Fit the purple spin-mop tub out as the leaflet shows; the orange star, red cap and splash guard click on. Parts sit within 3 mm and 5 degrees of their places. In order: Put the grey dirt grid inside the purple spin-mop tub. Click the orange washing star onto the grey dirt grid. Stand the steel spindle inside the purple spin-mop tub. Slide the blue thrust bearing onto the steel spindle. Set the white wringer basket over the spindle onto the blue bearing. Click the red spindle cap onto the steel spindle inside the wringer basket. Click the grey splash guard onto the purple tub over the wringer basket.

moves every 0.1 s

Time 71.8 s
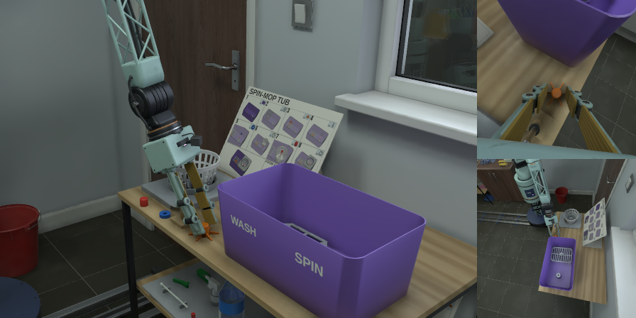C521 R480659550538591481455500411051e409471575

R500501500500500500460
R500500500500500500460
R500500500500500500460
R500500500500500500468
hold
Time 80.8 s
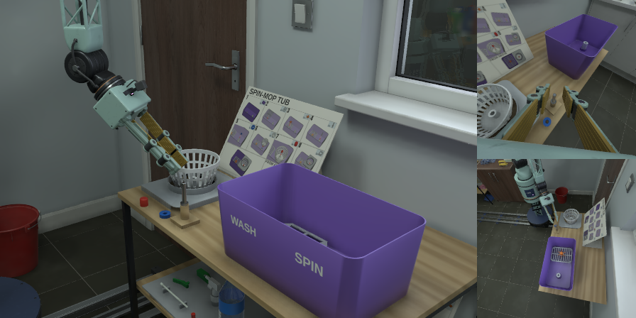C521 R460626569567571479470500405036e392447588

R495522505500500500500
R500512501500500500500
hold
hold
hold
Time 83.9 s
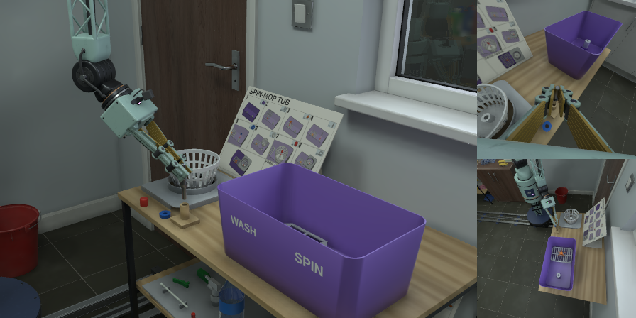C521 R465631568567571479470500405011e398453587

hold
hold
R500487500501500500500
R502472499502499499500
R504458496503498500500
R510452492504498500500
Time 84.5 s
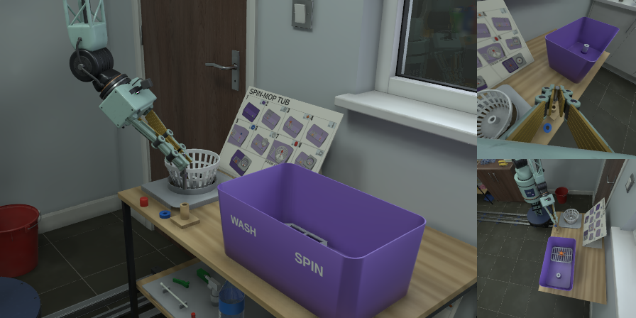C521 R466621567568571481471502404011e389445587

R517451486505499500500
R524454480504499499500
R532464475504500500500
R536471471504501500500
R540481467503502501500
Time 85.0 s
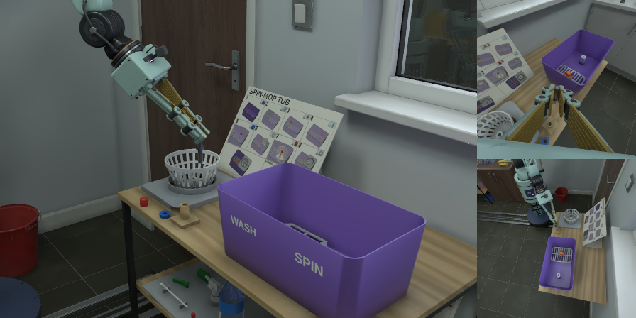C521 R479600557567573487471509405011e373432581

R542488466502502501500
R543495466502503501500
R543500466501504502500
R543504466500505502500
R542507467500505502500
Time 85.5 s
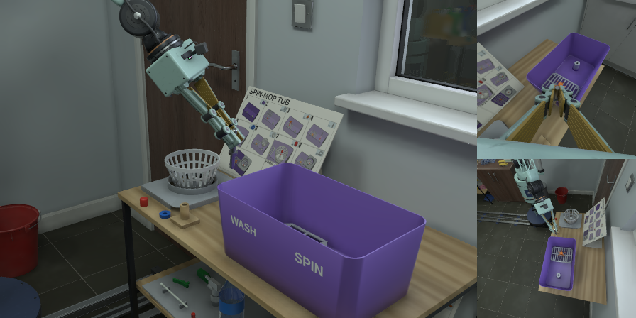C521 R501598539561578486465510407011e380439573

R540508468499506501500
R537508470499505500500
R538506469498506500500
R539507465498506500500
R541511465497507500500
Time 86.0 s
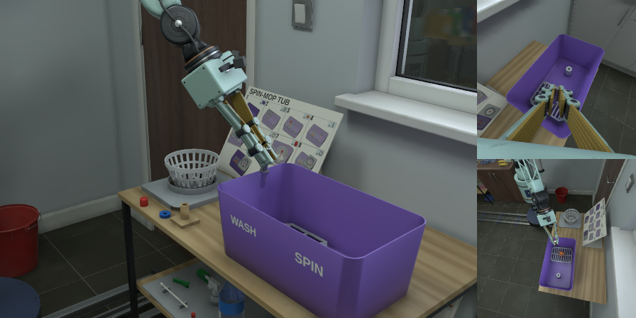C521 R520604524556580479455507411011e393453569

R543510462495507499500
R546511462494507497500
R546514463494507496500
R545516465495506495500
R544519467495506495500
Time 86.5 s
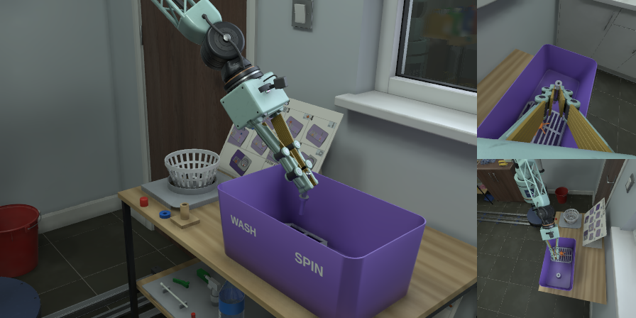C521 R541611506553578467445502417011e407473563

R543522468494505495500
R541526471494504494500
R535529475495503494500
R526529483
R517524490497501496500
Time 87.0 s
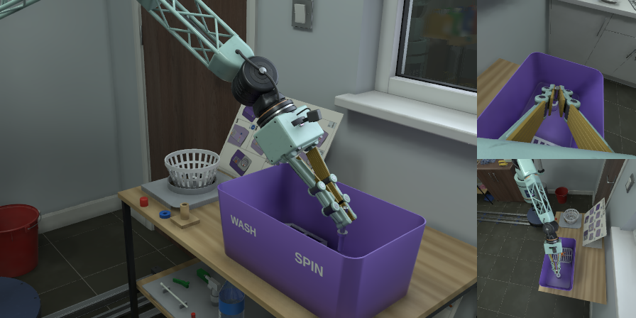C521 R557623493555573459439500420011e419498559

R509518496
R504514500500500499500
hold
R500503503
hold
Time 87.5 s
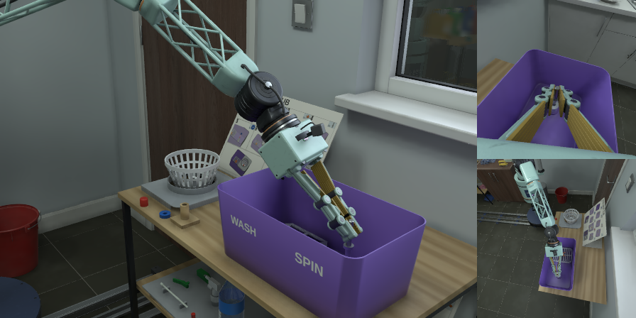C521 R560630491556571457439500421011e421503558

R500501501
R500502501
R500505501499500500500
R500509501
R500510501
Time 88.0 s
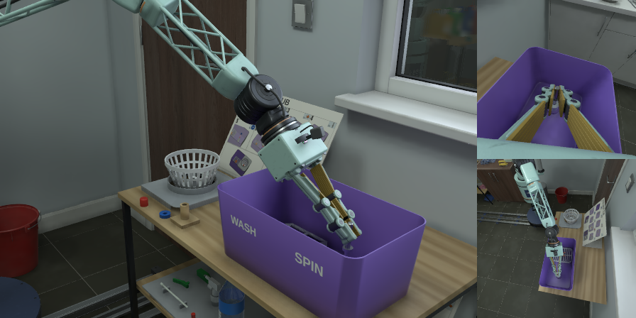C521 R560632491556571457439500421011e422505558

R500510500
R500511500
R500514500
R500516500
R500517501
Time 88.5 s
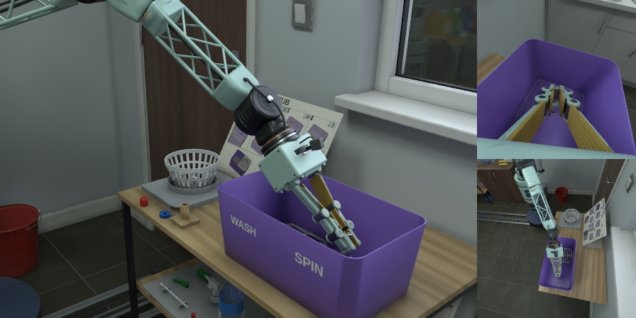C521 R560638491556571457439500421011e423509558

R500515501
R500508501
hold
hold
R500502500500500500519
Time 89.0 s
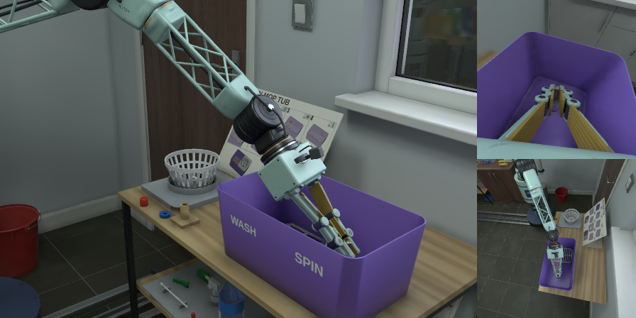C521 R560643491556571456439500421011e424512558

hold
hold
R499500500
R497495501
R494482505500499501500
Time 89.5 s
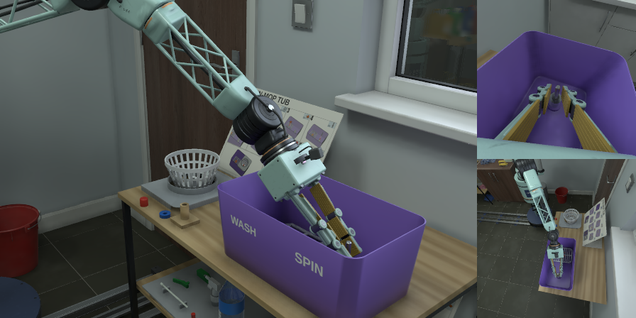C521 R560643491556571456439499421030e424512558

R488467509501498501500
R480457515501497502500
R472455519502495503510
R467457524503494503500
R461462525504493504500
